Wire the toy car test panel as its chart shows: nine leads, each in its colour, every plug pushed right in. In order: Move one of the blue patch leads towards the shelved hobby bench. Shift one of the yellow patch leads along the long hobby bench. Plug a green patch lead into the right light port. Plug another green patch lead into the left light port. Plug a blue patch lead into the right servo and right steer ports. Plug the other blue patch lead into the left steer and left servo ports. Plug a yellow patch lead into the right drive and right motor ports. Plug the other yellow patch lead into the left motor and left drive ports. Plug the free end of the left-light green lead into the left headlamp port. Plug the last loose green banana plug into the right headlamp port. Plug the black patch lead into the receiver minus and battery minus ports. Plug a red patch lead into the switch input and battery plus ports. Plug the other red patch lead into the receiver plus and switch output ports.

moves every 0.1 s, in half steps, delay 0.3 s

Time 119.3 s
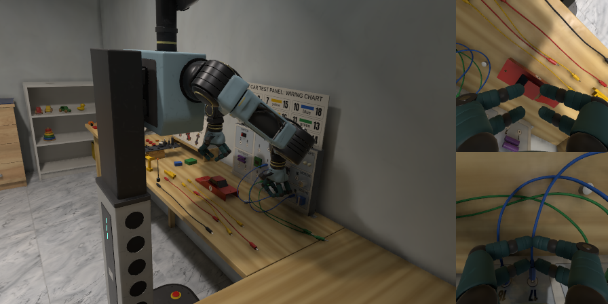C518 R550638525504600503442500581000t519494609i519507609m481511609r481490609e544559450 L486610547500600500405500532018t519517609i519483609m481483609r481517609e429557597

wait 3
R503498500t500504497i500494496m500495497r500504497
R506498502t500507495i500490493m500491494r500508494
R511498505t500509493i500487489m500488491r500512491
R515498511t500510492i500486488m500488490r500512490
R516498512t500511490i500484485m500486488r500514488
R518498513t500512489i500482483m500485486r500515486
R516500509t500513487i500480480m500483484r500517484
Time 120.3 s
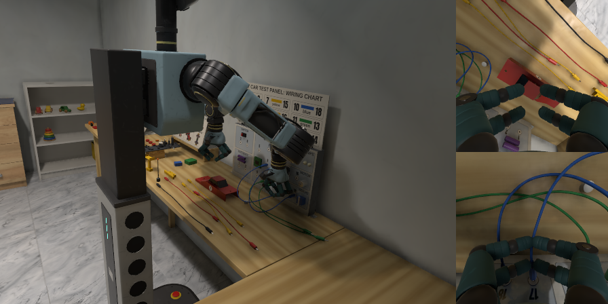C518 R551638525504600503442500581000t519495609i519507609m481509608r481491608e544559450 L486610547500600500405500532018t519517609i519483609m481483609r481517609e429557597

Rt500515486i500479478m500482481r500519481 L500500500
Rt500516484i500477475m500480479r500520479
hold
hold
R506500502t500513486i500480478m500482481r500518481 L489508505500490500500
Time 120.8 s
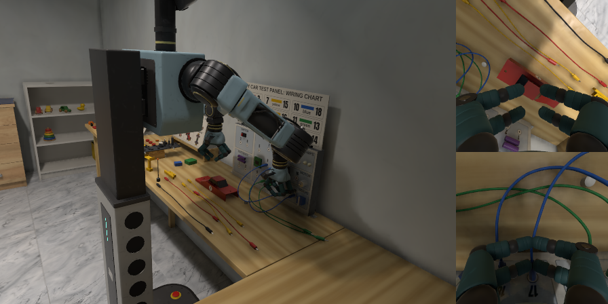C518 R553638526504600503442500581000t519496608i519506608m481508607r481492607e544559452 L486610546500600500405500532018t519517609i519483609m481483609r481517609e429557597

R503498500t500504493i500490489m500491491r500509491 L474520508498478499500
R500492497t500492499i500505498m500504499r500496499 L454534516497460500500
R496484495t500488501i500511501m500509502r500491502 L439546519497448500500
R488468489t500487502i500513502m500510502r500489502 L423556523497436500500
R474458478499502502500t500492502m500508503 L417560526497430500500
R452456457499512502500t500497501i500504501m500503501r500496501 L412562529498426499500
